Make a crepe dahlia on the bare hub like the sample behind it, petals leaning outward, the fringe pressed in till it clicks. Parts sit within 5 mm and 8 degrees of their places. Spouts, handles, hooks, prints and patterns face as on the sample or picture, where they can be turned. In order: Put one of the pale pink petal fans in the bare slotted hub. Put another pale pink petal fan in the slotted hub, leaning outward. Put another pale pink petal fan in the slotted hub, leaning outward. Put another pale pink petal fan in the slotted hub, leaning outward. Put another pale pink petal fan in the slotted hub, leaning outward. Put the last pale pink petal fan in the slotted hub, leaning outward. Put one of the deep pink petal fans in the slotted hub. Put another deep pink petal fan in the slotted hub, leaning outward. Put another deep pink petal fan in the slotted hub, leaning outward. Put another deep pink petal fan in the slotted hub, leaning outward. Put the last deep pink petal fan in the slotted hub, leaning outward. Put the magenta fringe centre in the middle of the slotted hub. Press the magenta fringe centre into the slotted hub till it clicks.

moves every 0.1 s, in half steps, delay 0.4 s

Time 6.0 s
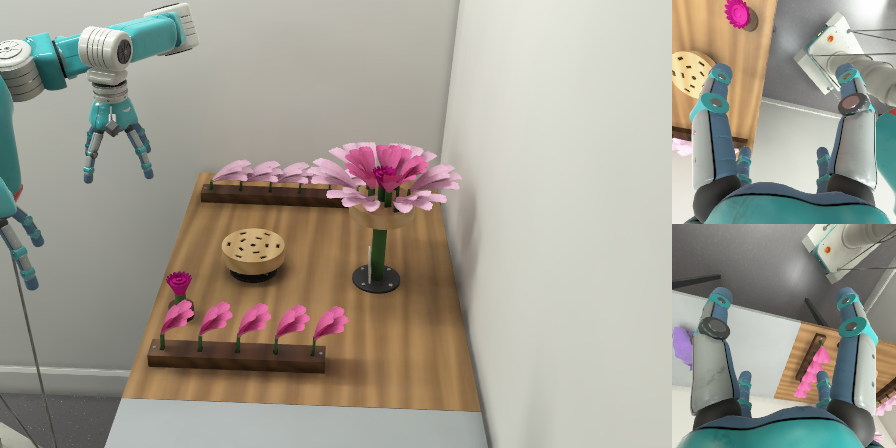C532 R395660474500600500549500587126t500427623i572500623m500572623r428500623e328618451 L406674581501600500452500412126t500573623i573500623m500427623r427500623e418634651

L500498500 B500509519
R498498496
L498498496
R494496501 L496496500
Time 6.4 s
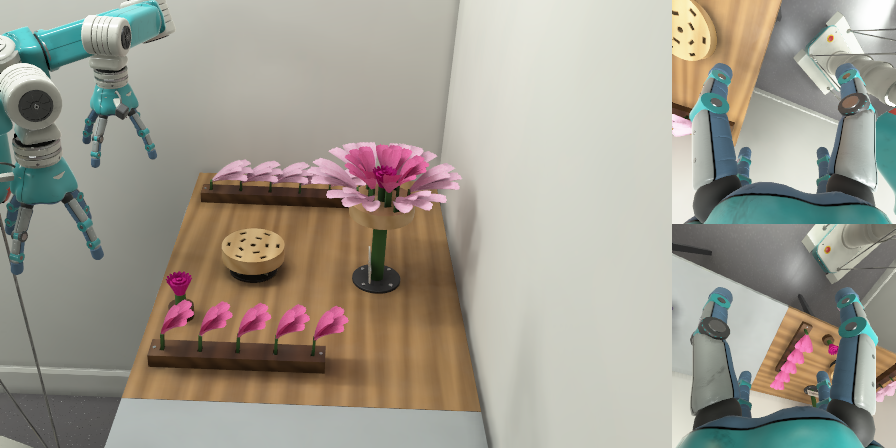C532 R410660489499600500534500594126t500427623i572500623m500572623r428500623e346618455 L403674595500600500467500406126t500573623i573500623m500427623r427500623e404634666

hold
hold
hold
hold
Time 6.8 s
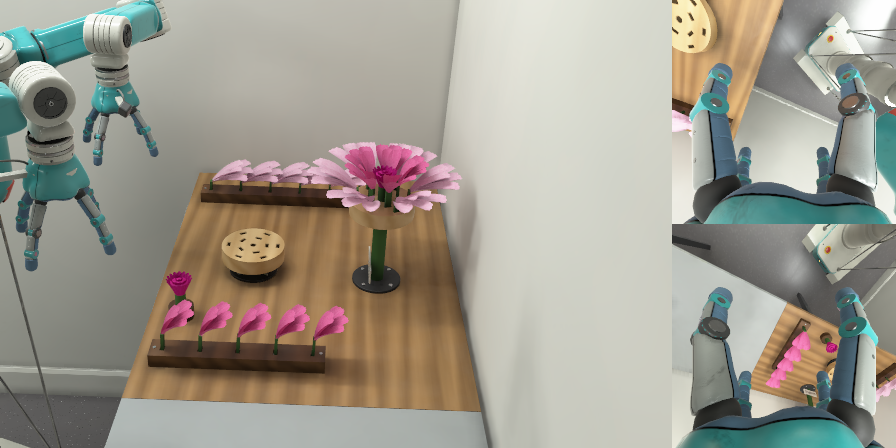C532 R410660488499600500534500594126t500427623i572500623m500572623r428500623e347618455 L404674595500600500467500406126t500573623i573500623m500427623r427500623e404634666

B501500500
B509500497
B520500493
B532499486
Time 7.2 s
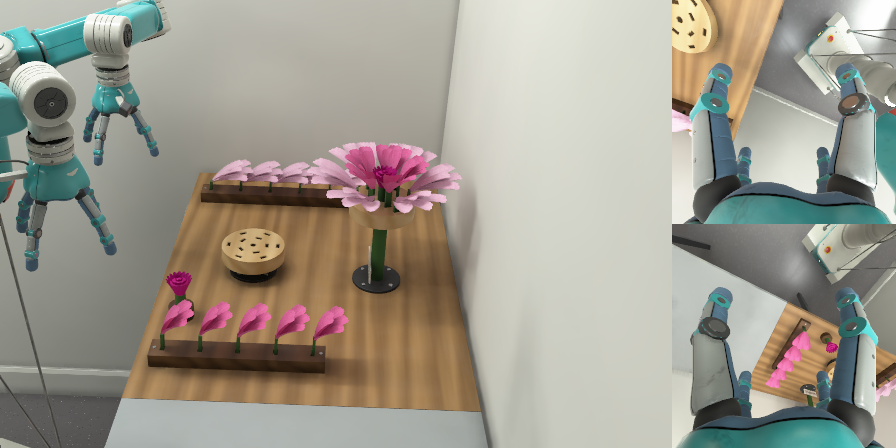C532 R410660488499600500534500594126t500427623i572500623m500572623r428500623e348618455 L404674595500600500467500406126t500573623i573500623m500427623r427500623e404634666

B544499476
B553497471
R501500497 B557496469
L501498497 B557495472
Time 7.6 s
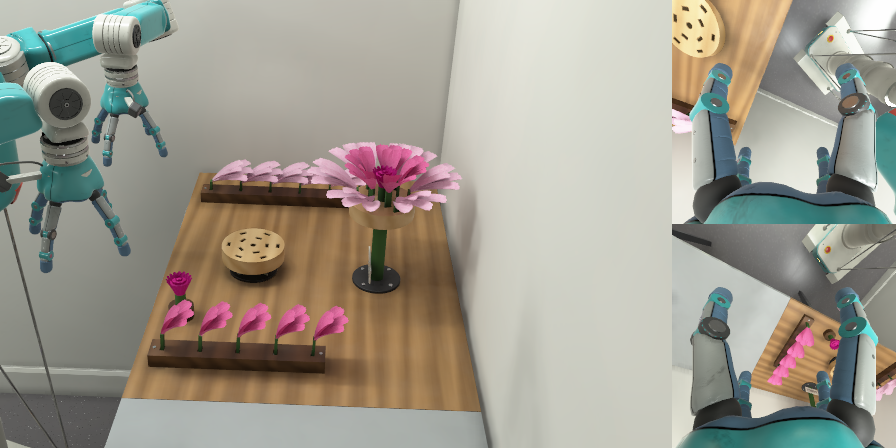C532 R419660486499600500534500594126t500427623i572500623m500572623r428500623e357618452 L412674593501600500467500406126t500573623i573500623m500427623r427500623e412634663

B554495480
B546494489
R496494505 L496496505 B534493497
B519493507
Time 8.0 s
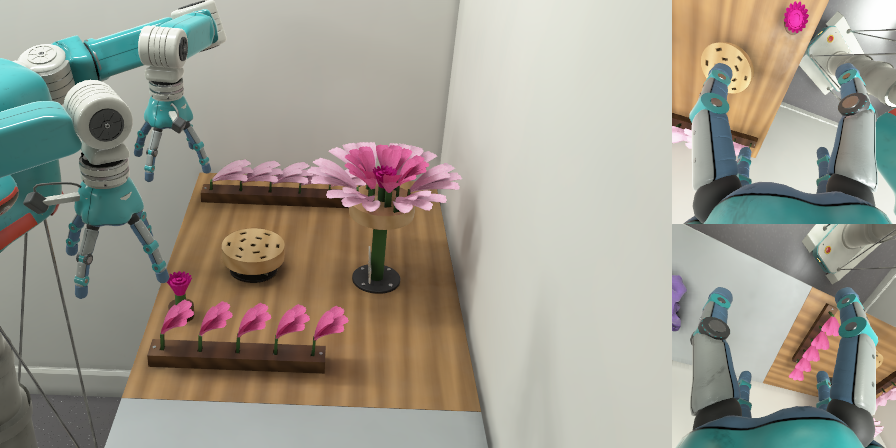C532 R435660469499600500541500591126t500427623i572500623m500572623r428500623e370618440 L437674576500600500460500408126t500573623i573500623m500427623r427500623e442634647

hold
hold
hold
R500500496
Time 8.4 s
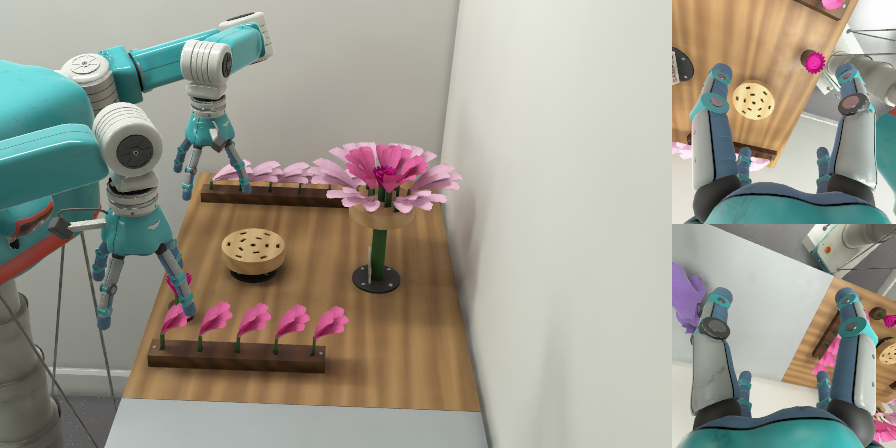C532 R445660458499600501545500589126t500427623i572500623m500572623r428500623e378618433 L452675565500600500456500410126t500573623i573500623m500427623r427500623e460634636

hold
hold
hold
hold
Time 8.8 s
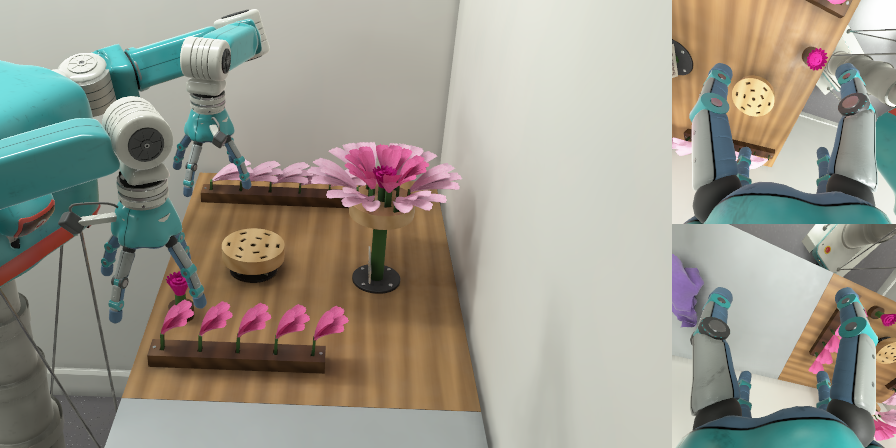C532 R446660460499600500543500590126t500427623i572500623m500572623r428500623e381618434 L451674568500600500457500410126t500573623i573500623m500427623r427500623e458634638

L498498501
hold
R498492501 L498494501 B500500500
R498482501e500488500 L498482501e504500495
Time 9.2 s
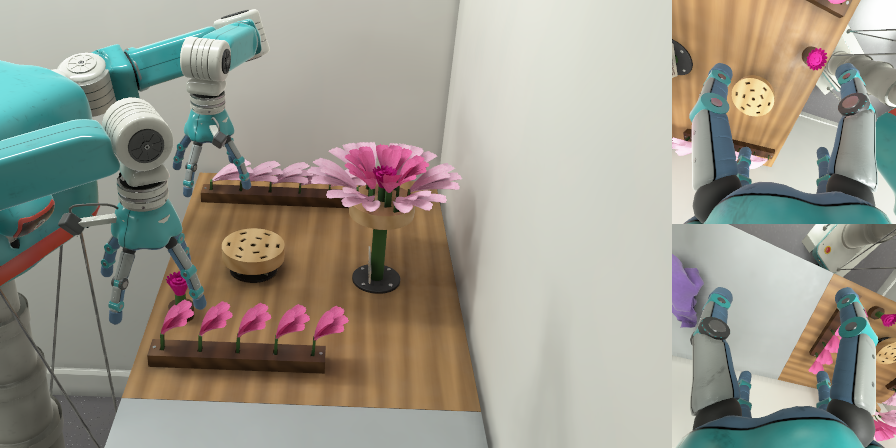C532 R446660461499600500543500590126t500427623i572500623m500572623r428500623e380618434 L451674568500600500457500409126t500573623i573500623m500427623r427500623e458634639

R495466503e500472500 L496466502e506492495
R498454501e498460501 L500454500e504480495
R500446500e500458504 L500446500e503474494
R498446501e500458504 L497446499e503472494
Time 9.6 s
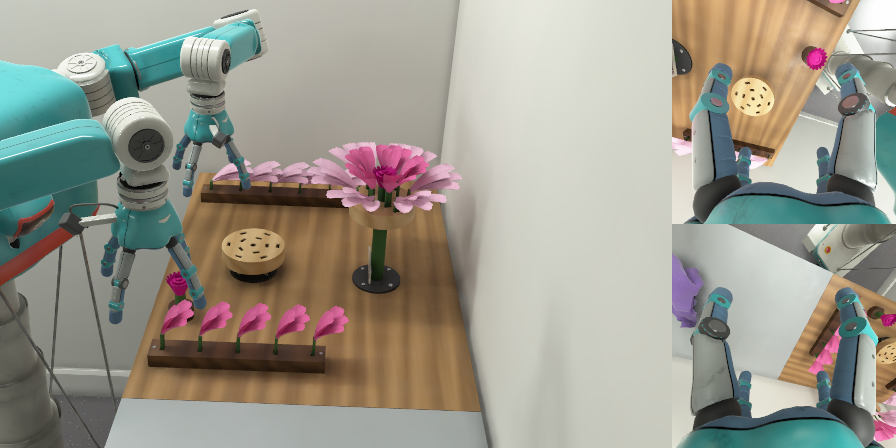C532 R446657461499600500543500590126t500427623i572500623m500572623r428500623e380617434 L450672568500600500457500410126t500573623i573500623m500427623r427500623e457634639

R496452502e501460502 L496454502e502472495
R498456501e500460500 L498456501e501470497
R500456500e500460500 L500456500e501468497
R498456501e500460500 L498456501e501468497
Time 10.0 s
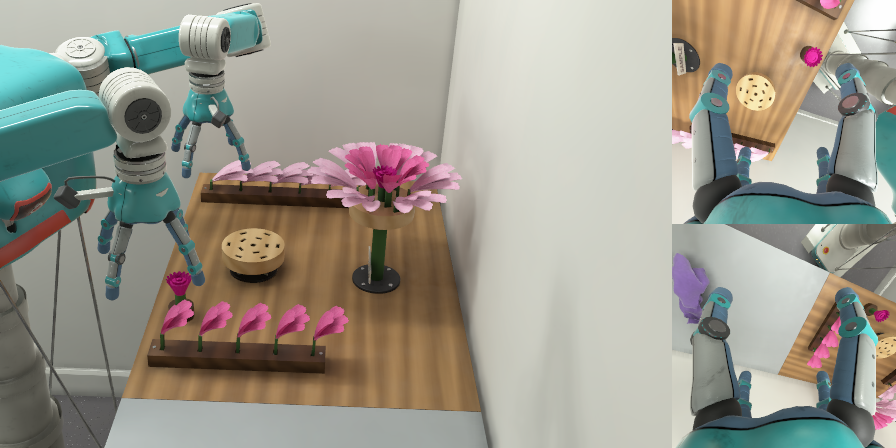C532 R446647461499600500543500590126t500427623i572500623m500572623r428500623e380608435 L451661568500600500457500410126t500573623i573500623m500427623r427500623e459629637

R498456501e500460500 L498456501e501470497
R498458501e500460500 L498458501e503470496
R498466501e501464497 L498466501e501474497
R498480501e500480496 L498480501e499488498
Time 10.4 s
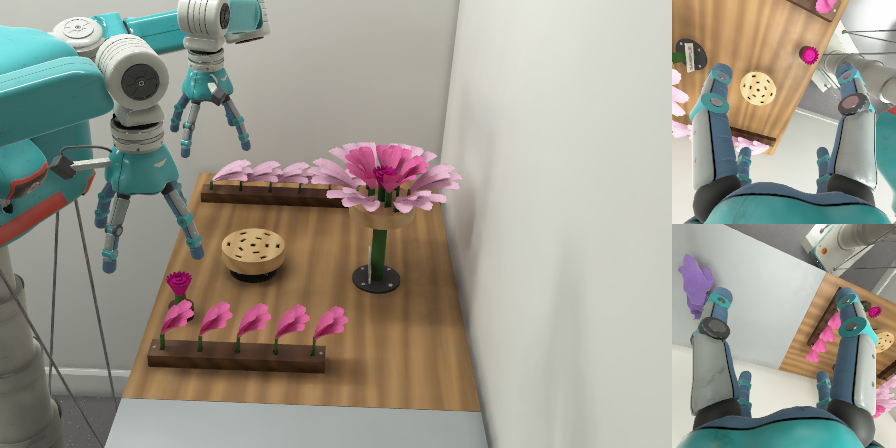C532 R446638461499600500543500590126t500427623i572500623m500572623r428500623e380599435 L451652568500600500457500409126t500573623i573500623m500427623r427500623e459622636

Le501498497
R498498501
hold
hold
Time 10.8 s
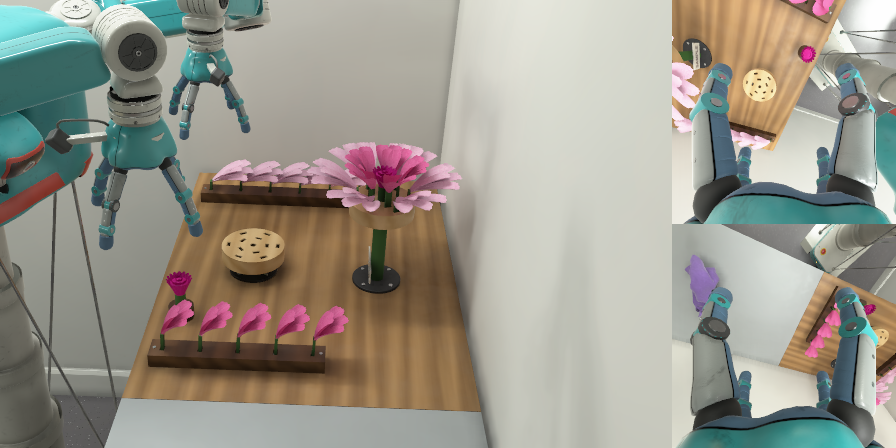C532 R446632461499600500543500590126t500427623i572500623m500572623r428500623e381592434 L451647568500600500457500410126t500573623i573500623m500427623r427500623e460617636

Lt500499500i498500500m500502500r502500500
Lt500496500i494500501m500506501r506500501
Lt500479505i479500505m500521505r521500505
Lt500466507i479500505m500521505r521500505
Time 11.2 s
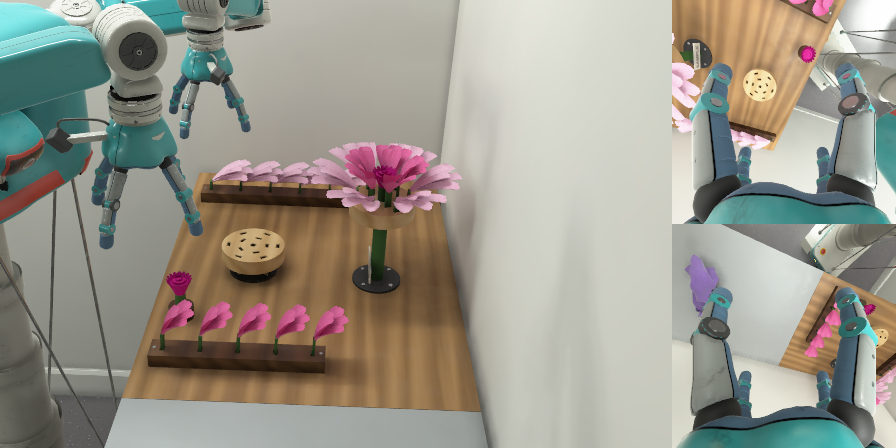C532 R446632461499600500543500590126t500427623i572500623m500572623r428500623e381592434 L451647568500600500457500410126t500573623i573500623m500427623r427500623e460617636

Lt500465504i479500503m500521503r521500503
Lt500462497i479500501m500521501r521500501
Lt500461488i479500499m500521499r521500499
Lt500464483i479500498m500521498r521500498
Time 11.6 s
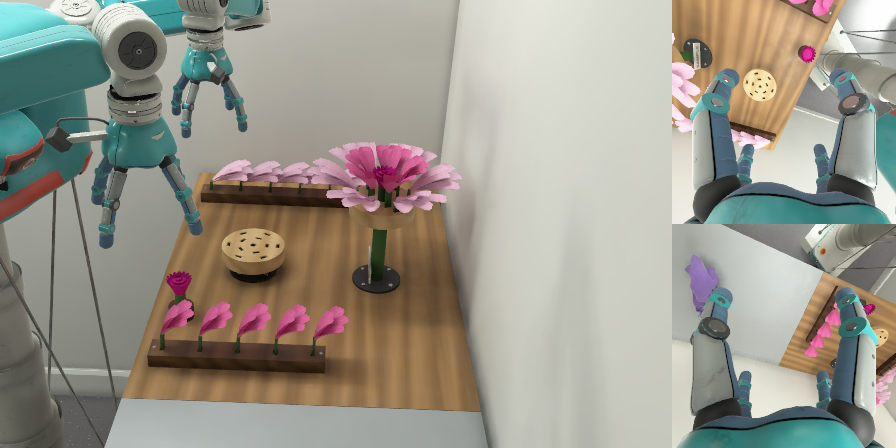C532 R446632461499600500543500590126t500427623i572500623m500572623r428500623e381592434 L451647568500600500457500410100t500555628i558500627m500442627r442500627e460617636

Lt500468475i483500497m500521496r517500497
Lt500474474i488500496m500520495r512500496
Lt500480478i492500497m500519493r508500497
Lt500486484i496500498m500518492r504500498
